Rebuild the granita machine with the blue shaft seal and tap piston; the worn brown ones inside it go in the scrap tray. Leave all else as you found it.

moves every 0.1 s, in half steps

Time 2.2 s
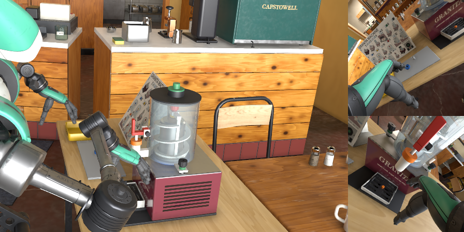C521 R476665539500600500593500536096t515488623i521606624m504606625r487607622l472604602e475632449 L405654618500600501407501463096t515512623i521394624m504394625r487393622l472396602e327656571

hold
R493498495 L506496499
R485496489e505492495 L517488494500502500500
R468492477e510478490 L538476487500504500500
R449486465e515464486 L561462480500504500500
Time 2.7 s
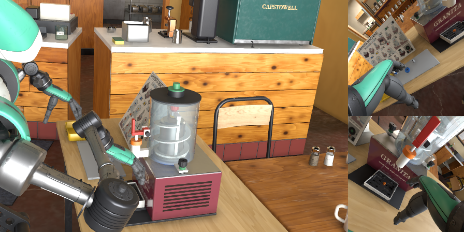C521 R471664535500600500593500536096t515488623i521606624m504606625r487607622l472604602e476630448 L411650616500600501406500465096t515512623i521394624m504394625r487393622l472396602e329655576

R447462459e522442487 L576452472500506500500
R464434459e528418489 L585446468500508500500
R484412465e528398487 L591444467500508500500
R498402472e521388485 L593444466498508498500
R507396476e510382479 L593442466500508498500
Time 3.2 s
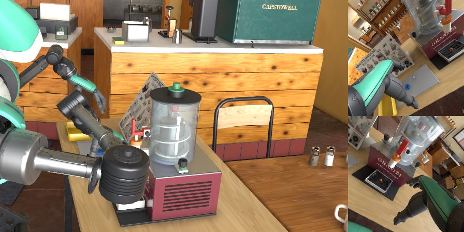C521 R465644526500600500593500536096t515488623i521606624m504606625r487607622l472604602e482608444 L434636608499600500404499472096t515512623i521394624m504394625r487393622l472396602e343643603

R509396477e500382471 L593442466500508498500
R508410482498500500500e492406475 L575450470500506498500e540384569
R505436487e492444483 L552464478499504496500e520402543
R504454491e493462485 L540474485497504497500e514422525
R506458492e491462486 L538478487497504497500e522444517
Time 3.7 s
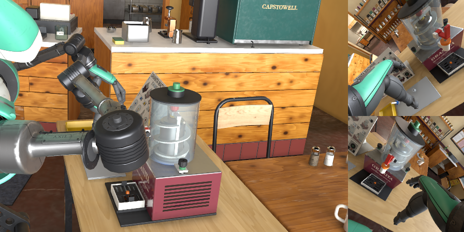C521 R466625522500600500593500536096t515488623i521606624m504606625r487607622l472604602e481587438 L450626602499600501403499475096t515512623i521394624m504394625r487393622l472396602e353614620

R507458494e491466486 L538476487e542484511
R517452494 L545472483500504498500e575528505
R536432496500498500500 L562462476500506498500e609536500
R560426501500496500500 L566460473500506500500e608522498
R580440508500492500500 L548470479502504500500
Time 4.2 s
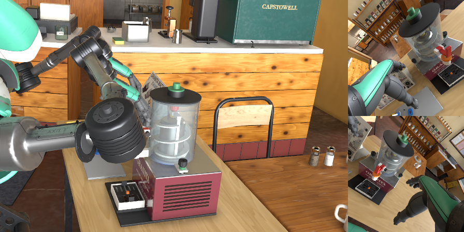C521 R476609522500600500593500538096t515488623i521606624m504606625r487607622l472604602e479580434 L464618597499600500402499479096t515512623i521394624m504394625r487393622l472396602e374617621

R592460518500488500500 L528482489
R596474525500488500500 L509492496500502498500
R597486529500488500500
R599490531502488498500 L498500500
R597492529502490498500
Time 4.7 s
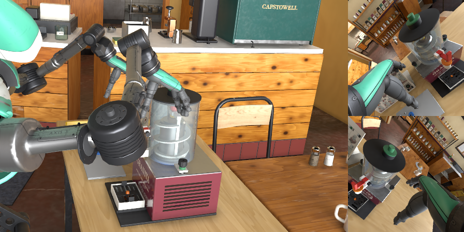C521 R502604528499600499588501548096t515488623i521606624m504606625r487607622l472604602e480582435 L466616596500600500402500480096t515512623i521394624m504394625r487393622l472396602e380617620

R590492525502492498500
R572494520502492498500
R549496515
R527500510502498498500
R509500504
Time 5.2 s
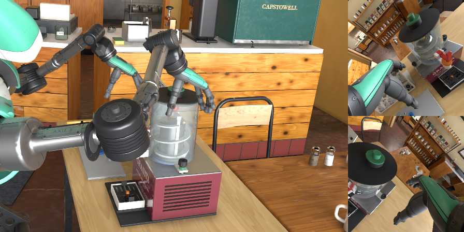C521 R517602532500600500585500552096t515488623i521606624m504606625r487607622l472604602e481582441 L466616596500600500402500480096t515512623i521394624m504394625r487393622l472396602e380617620

hold
hold
hold
L500498500
R498490500e498490498 L498490500e503494497
R498474498e494476499 L498474498e503482493
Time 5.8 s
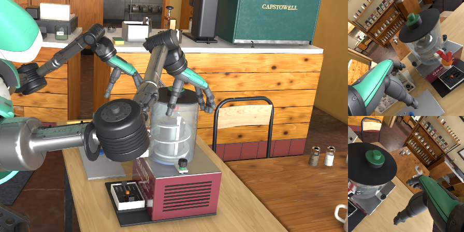C521 R517602532500600500585500552096t515488623i521606624m504606625r487607622l472604602e480582441 L466616596500600500402500480096t515512623i521394624m504394625r487393622l472396602e380617620

R496456499e490460500 L498456498e500466492
R496446499e488452503 L498446498e502458491
R498444498e489452505 L498446498e506458490
R500452500e488454503 L500452500e504460491
R502458502e490456500 L502458502e500460492
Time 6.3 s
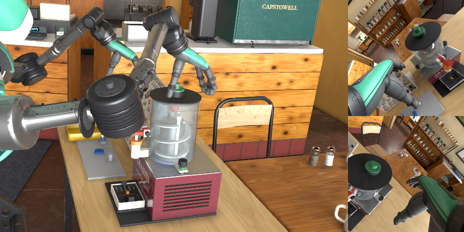C521 R516588532500600500585500552096t515488623i521606624m504606625r487607622l472604602e477570442 L466602596500600500402500480096t515512623i521394624m504394625r487393622l472396602e381606618

R502462502e492458500 L502462500e498462492
R500460500e492458500 L500460498e498460492
R500464500e492458500 L500462500e498462492
R500472500e494462499 L502470500e494466493
R502488502e496478499 Le495480495
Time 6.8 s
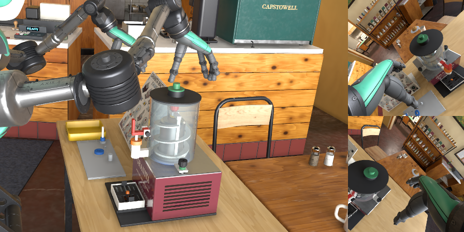C521 R517579532500600500585500552096t515488623i521606624m504606625r487607622l472604602e475558442 L466593596500600500402500480096t515512623i521394624m504394625r487393622l472396602e381596616

hold
R502504500 L500504502
hold
hold
hold
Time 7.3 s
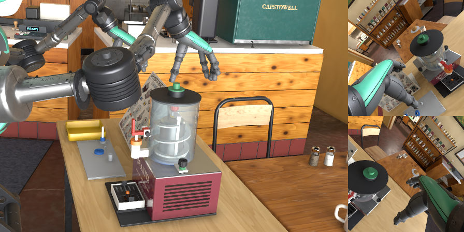C521 R517578532500600500585500552096t515488623i521606624m504606625r487607622l472604602e475558442 L466592596500600500402500480096t515512623i521394624m504394625r487393622l472396602e380596616

B501505499
B504517497
B507531494
B509542492
B511550491
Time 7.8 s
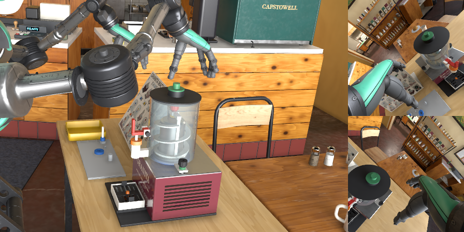C521 R516578541500600501586500551096t515488623i521606624m504606625r487607622l472604602e472557452 L466592606500600500402500481096t515512623i521394624m504394625r487393622l472396602e380596627

B512554490
B512552490
B510545492
L502496491 B508534494
B505521496
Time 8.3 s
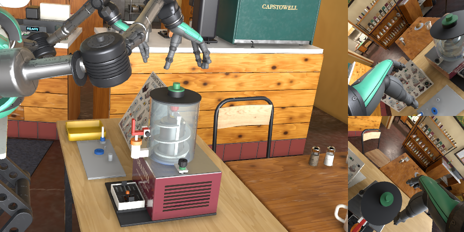C521 R513578564500600500588500548096t515488623i521606624m504606625r487607622l472604602e467557474 L466592631500600499401500484096t515512623i521394624m504394625r487393622l472396602e380596653

hold
hold
hold
hold
hold
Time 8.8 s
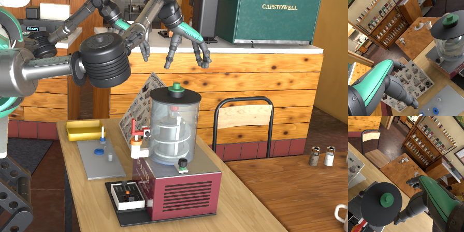C521 R513578564500600500588500548096t515488623i521606624m504606625r487607622l472604602e467557476 L466592630500600500401500485096t515512623i521394624m504394625r487393622l472396602e381596655

hold
hold
hold
hold
hold
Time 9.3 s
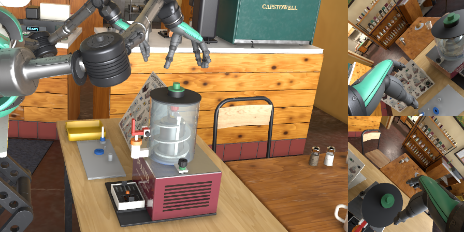C521 R513578564500600500588500548096t515488623i521606624m504606625r487607622l472604602e467557476 L466592631500600500401500485096t515512623i521394624m504394625r487393622l472396602e381596655

E495501
E474505
E442512
E408518
E385523
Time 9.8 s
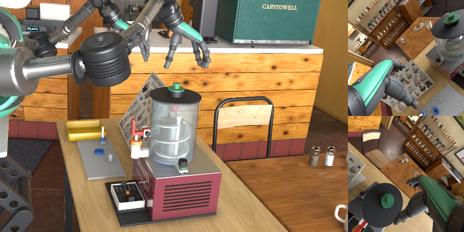C521 R513578565500600500588500548096t515488623i521606624m504606625r487607622l472604602e467557476 L466592631500600500401500485096t515512623i521394624m504394625r487393622l472396602e381596655

E380523
E393521
E423515
hold
hold
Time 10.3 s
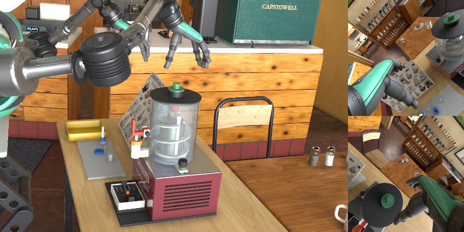C521 R513578565500600500588500548096t515488623i521606624m504606625r487607622l472604602e467557476 L466592631500600500401500485096t515512623i521394624m504394625r487393622l472396602e381596655

hold
hold
hold
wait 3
Ri501500500r500492501l500499501
Ri502500500m501500500r500462496l502480507
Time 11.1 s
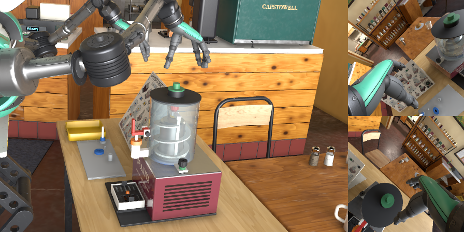C521 R513578565500600500588500548096t515488623i522606624m504606625r487601622l472603603e467557476 L466592631500600500401500485096t515512623i521394624m504394625r487393622l472396602e381596655

Ri502500500m502500500r502437471l505448498
Rm502500500r502447450l507438471
Rr502474452l505459452
Rr501496473
Rl500500483
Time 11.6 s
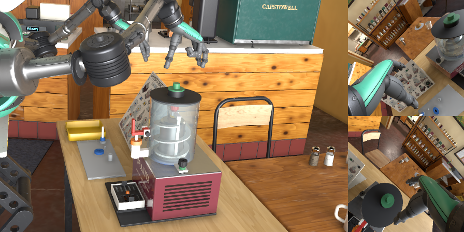C521 R513578565500600500588500548096t515488623i523606624m506606625r490540568l478538563e467557476 L466592631500600500401500485096t515512623i521394624m504394625r487393622l472396602e381596655

hold
Rr500500499l501500498 Lm500501500
Li498500500m500515500r500508501l500501501
Rl500501499 Li496500500m500547485r500538496l502520507
Li495500500m501555465r502563471l505552498
Lm502541453r502553450l507562471
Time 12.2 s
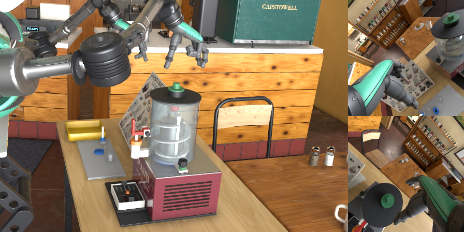C521 R513578565500600500588500548096t515488623i523606624m506606625r490540566l479539560e467557476 L466592631500600500401500485080t515512623i517394624m504439610r487434615l474420609e381596655

Li498500500m502517465r502526452l505541452
Lr501504473
Lm501501495l500500483
hold
R497504501t500505501i500491501m500494500 Lm500500499r500500499l501500498
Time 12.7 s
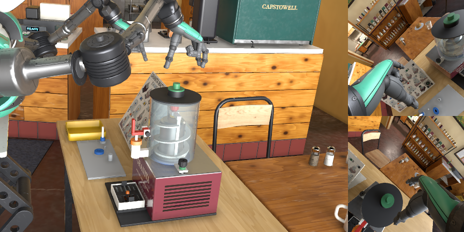C521 R513578565500600500588500548096t515488623i523606624m506606625r490540566l478539560e467557476 L466592631500600500401500485072t515512623i515394624m506456575r490460567l478462561e381596655

R496512502t500511501i500486501m500489500
R491528506t500511501i501486500m500488500 Ll500499499
R486548510500498500500t500513500i501495500m500488500
R484560511t500505500i500495500m500495500
R483562513t500505500i500497500m500495500
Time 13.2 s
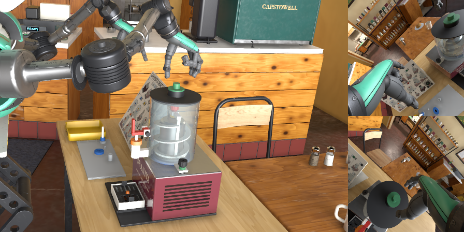C521 R511588567501600500587500549072t515503624i524590625m506591625r490540566l478539560e468561475 L466592631500600500401500485072t515512623i515394624m506456574r490460566l478461560e381596655

R485558509t500504500m500499500
R490548505t500511500i500496500m500495499r500500498l501500498
R494536501t500502500i500499500m500499500r500500499l501500500
R499526502t500498500i500501500m500499500r500500501
R500518500i500502500r500500501l500500501
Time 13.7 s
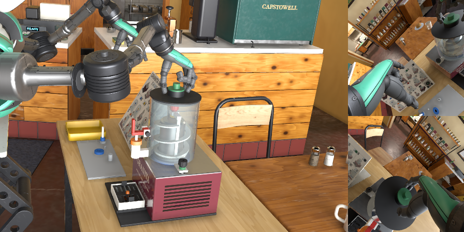C521 R509600568500600500587500549063t515509624i524586625m506588625r490540566l479539559e468566474 L466592631500600500401500485072t515512623i515394624m506456574r490460566l478461560e381596655

hold
hold
Rt500503500i500497500m500497500
Rt500505500i500495500m500495500
Rt500505500i500495500m500495500
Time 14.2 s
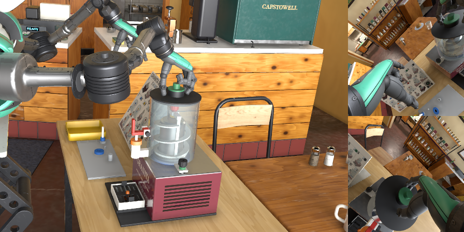C521 R508601568500600500587500549061t515509624i524585625m506585625r490540566l479539560e468567474 L466592631500600500401500485072t515512623i515394624m506456574r490460566l478461560e381596655

Rt500505500i500495500m500495500
Rt500504500i500495500m500495500
Rt500504500i500495500m500495500
Rt500504500i500501500m500495500
Rt500504500i500502500m500495500
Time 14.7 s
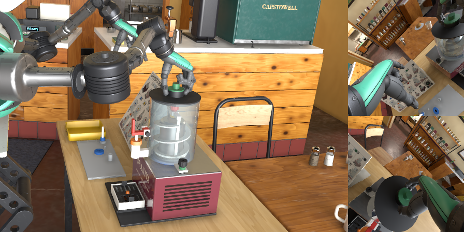C521 R509601568500600500587500549049t515514624i524579625m506578625r490540566l479539560e468567474 L466592631500600500401500485072t515512623i515394624m506456574r490460566l478461560e381596655

Rt500504500m501500500
Rt499500500i500499500m500499500
Rt500507499i500495500m500496499r500500499l500500499
Rt501514498i499492500m500491498r500500497l500500497
Rt502519496i499490499m500489497l501500497
Rm500489497r500500497
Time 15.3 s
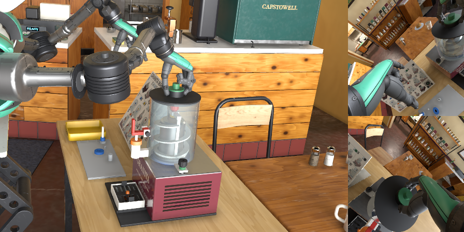C521 R509601568500600500587500549044t515518624i524578626m506577625r490540563l479539557e468567474 L466592631500600500401500485072t515512623i515394624m506456574r490460566l478461560e381596655

Rt501520496i499490498m500488497r500500497l501501497
hold
Rr500500497l500500498
Rr500500497l500500498
hold
Rr500501498l500501498
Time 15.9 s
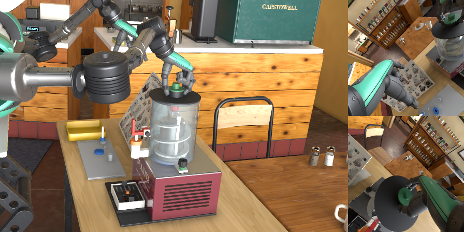C521 R509601568500600500587500549044t515518624i524578625m506576625r490540558l479540553e468567474 L466592631500600500401500485072t515512623i515394624m506456574r490460566l478461560e381596655

R497498501
hold
Rt502520496r500501499l500501499
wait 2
R498484499r499501499 Lt500495501i500505501
R499470497 Lt500489502i500510502
R500454488 Lt500488501i500512501
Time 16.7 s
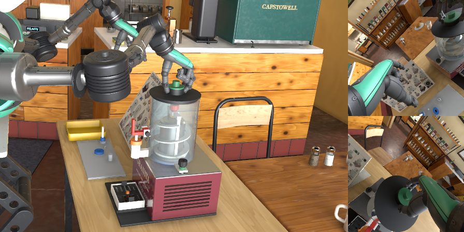C521 R509598568500600500587500549044t516518624i524578625m506576625r490542556l478542551e468565474 L466592631500600500401500485064t515507624i515400625m506456574r490460566l478461560e381596655

R504448474 Lt500489499i500513495
R513460442 Lt500490494i500511491
R519482410 Lt500489488i500512484
R523494394 Lt501489484i500505492
R523498389 Lt500496491i500503493
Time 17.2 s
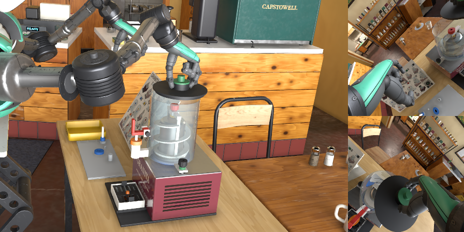C521 R512590551501600500587499549044t516518624i524578625m506576625r490542556l478542551e465564460 L466592631500600500401500485034t516488613i516420611m506456574r490460566l478461560e381596655

R523496389 Lt500497495i500501498
R522496391 Lt499494499i500507498m500500499r500500499l501500499
R521500392499498502500 Lt500499498i500501498m500501500r500500499l501500500
R521506392 Lt500495499i501505497m500500499l500500499
R521522397 Lt501488497i502511495m500500497r500500497l500500498
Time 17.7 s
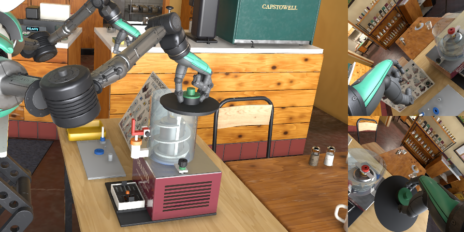C521 R518591521500600500587500549044t516518624i524578625m506576625r490542556l478542551e455568440 L466592631500600500401500485027t516483608i516424608m506457574r490460566l479461559e381596655

R520544406 Lt500501499i500498500m500500501r500500501l500500501
R514572430 Lm500500501l500500501
R508592453 Lm500500502r500500502
R503606476
R501610491
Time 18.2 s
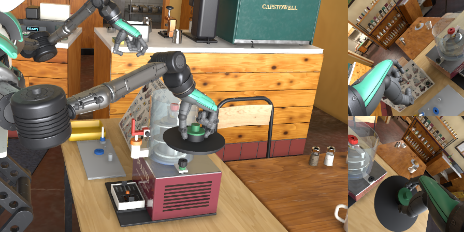C521 R521611504500600500587500549044t516518624i524578625m506576625r490542556l478542551e446575429 L466592631500600500401500485029t516483607i516422608m506456574r490460566l478461560e381596655

R500610496e491516492
R498610496
R498610496
R498610496
R500610496
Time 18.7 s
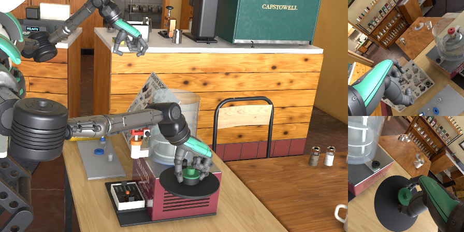C521 R521638503500600499587500549044t516518624i524578625m506576625r490542556l478542551e445580429 L466592631500600500401500485029t516484607i516422608m506456574r490460566l478461560e381596655

R500610496
R500610496
R498610496t500520496i500491499r500501499
R498608496
R499602497
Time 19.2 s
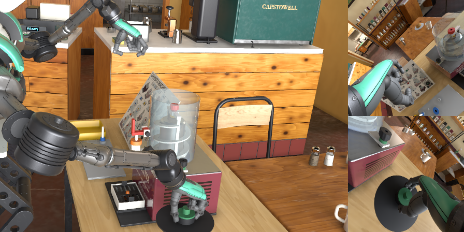C521 R521671502500600499587500549044t515518624i524577625m506576625r490543556l478542551e447590433 L466592631500600500401500485029t516484607i516422608m506456574r490460566l478461560e381596655

R501584498
R501562498
R501542498
R500530500
R500524500e505506510
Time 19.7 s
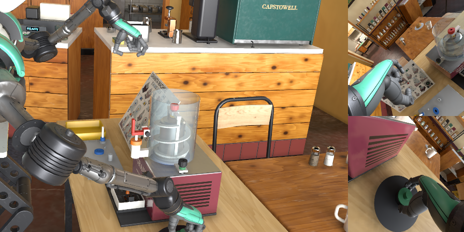C521 R522688501500600499587500549044t515518624i525577625m506576625r490543556l478542551e449597438 L466592631500600500401500485029t516484607i516422608m506456574r490460566l478461560e381596655

R500520500502500501500t501516497i499493499m499491498
Rt500505500i500498500m500497500
R497502501t500499500i500501500m500501500
R498500499t500499500
Rt500499500i500502500m500502500
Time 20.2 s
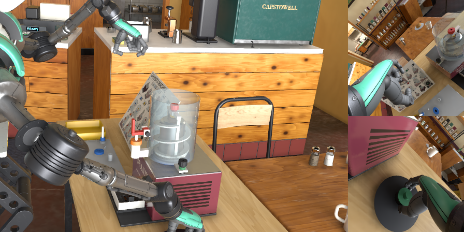C521 R521691501500600500587500549048t515516625i525579625m506578625r490543556l478542551e450597439 L466592631500600500401500485029t516484607i516422608m506456574r490460566l478461560e381596655

Rt500498500i500502500m500502500
Rt500494500i500506500m500506500r500499501l500499501
Rt500490500i500509500m500511500r500499502l500500503
Rt500492500i499506500m500512500r500498506l500499504
Rt500496500m500509500r500499504l501497504
Rm500505499l501498504
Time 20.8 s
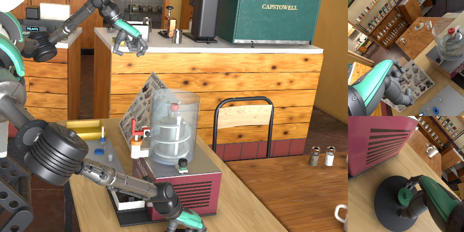C521 R521691501500600500587500549067t515506625i524587625m506590625r490541561l478540555e450597439 L466592631500600500401500485029t516484607i516422608m506456574r490460566l478461560e381596655

Rr500498503l501499504
Rm500499500
Rm500496501r500499503
hold
R500498500m500496500
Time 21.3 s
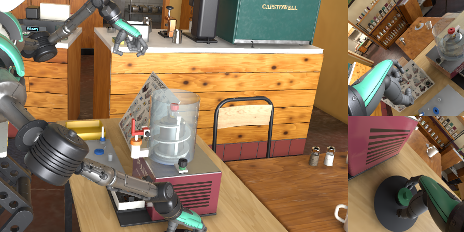C521 R522691501500600500587500549067t515506625i524587625m506589625r490539564l479539559e450597439 L466592631500600500401500485029t516484607i516422608m506456574r490460566l478461560e381596655

R500488500m500497500r500501501
R500472500r500501501
R500446500m500499500r500501501
R499424502500502500500t500502500i500497500m500497500
R498406506500512500500t500507500i500491500m500492500
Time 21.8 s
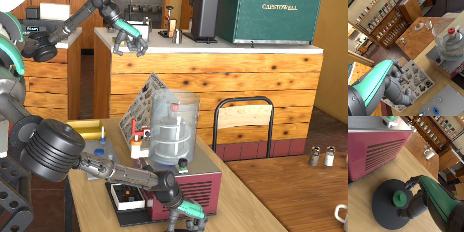C521 R522682501500600500587500549065t515506625i524587625m506586625r490540566l479539559e449593435 L466592631500600500401500485029t516484607i516422608m506456574r490460566l478461560e381596655

R497398512500522500500t500511500i500488500m500489500
R496394514500528500500t500510500i500495500m500495500
R496394514500528500500t500503500i500496500m500496500
R496392514500528500500t500503500
R496392514499528502500t500503499i500497499m500497499
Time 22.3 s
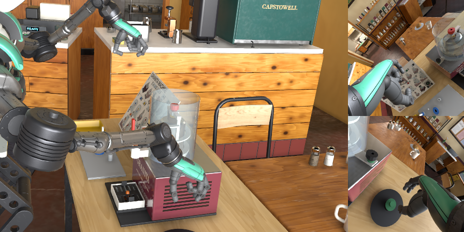C521 R520652505501600500596499527044t515517625i524576625m506576625r490540566l479539559e447585431 L466592631500600500401500485029t516484607i516422608m506456574r490460566l478461560e381596655

R495392516499528502500t500501500i500499500m500499500
R495394518499528502500
R496394517499528502500t500499500e521470518
R495392516500530500500
R495392518500530500500
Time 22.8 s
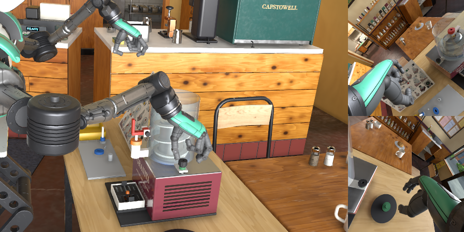C521 R519623509501600501600499501042t515518624i524575625m506575625r490540566l479539559e451578434 L466592631500600500401500485029t516484607i516422608m506456574r490460566l478461560e381595655

R493396522499530502500
R493400533499532502500
R492406547498534499500
R490426560498536499500
R489450569499536502500
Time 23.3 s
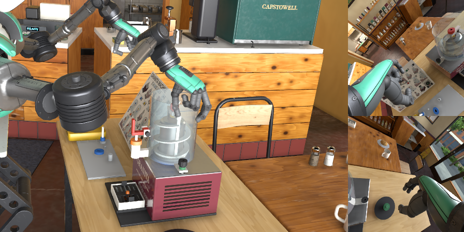C521 R517600517501600500597499474042t515518624i524575625m506575625r490540566l479539559e461571449 L466592631500600500401500485029t516484607i516422608m506456574r490460566l478461560e381595655

R487470577499536502500e538462597
R485482583500536500500e528450598
R485492590498538499500e518444606 Le500498500
R484498596498538499500e507440616
R484504599500536500500e496446621
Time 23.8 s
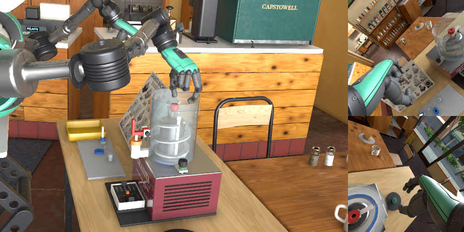C521 R513595539500600500582500443042t515518624i524575625m506575625r490540566l479539559e467558477 L466592631500600500401500485029t516484607i516422608m506456574r490460566l478461560e381595655

R484504599501536498500e484452622
R485506595501536498500e474466626
R486512589501536498500e469494623
R489526566501532498500e474516600
R491540540501528498500
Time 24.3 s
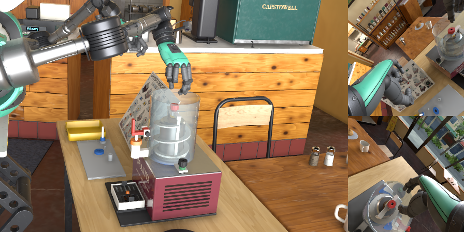C521 R509598566500600500556500417042t515518624i524575625m506575625r490540566l479539559e461553509 L466592631500600500401500485029t516484607i516422608m506456574r490460566l478461560e381595655

R495540516500522500500
R498526506500514500500
R499512502
hold
R500500500
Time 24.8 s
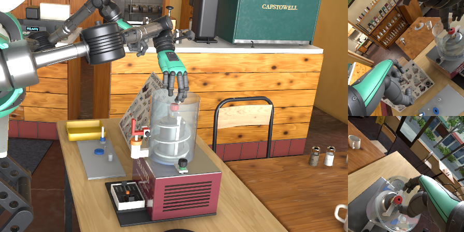C521 R508605568500600499546499411042t515518624i524575625m506575625r490540566l479539559e459557515 L466592631500600500401500485029t516484607i516422608m506456574r490460566l478461560e381595655

hold
hold
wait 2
R499508502t500503500i500497500m500497500
R499518502i500498500m500498500
R498526503502500501500t501509499i500496499m500496499r500500498l500500499
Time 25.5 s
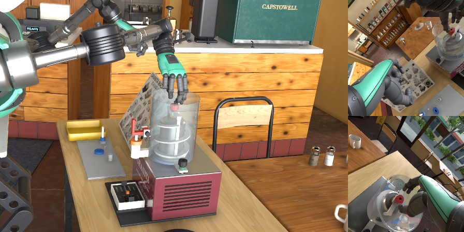C521 R508607569500600500546500411037t515520624i524573625m506573625r490540566l479539559e460558515 L466592631500600500401500485029t516484607i516422608m506456574r490460566l478461560e381595655

R500530504t500501500i500499500m500499500r500500501l500500501
R500528504t500506499i500496499m500496499r500500499l500500499
R499522502t500497501i500501501m500501501r500500501l500500501
R499512502
hold
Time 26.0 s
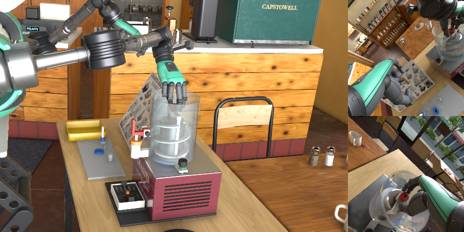C521 R508613570500600500546500411035t515522625i524572626m506572626r490540566l478539560e460561516 L466592631500600500401500485029t516484607i516422608m506456574r490460566l478461560e381595655

Rt500499500m500501500
Rt500504500i500496500m500496500
Rt500506500i500493500m500494500
Ri500493500
Rt500505500i500493500m500494500
Rt500505500i500498500m500494500
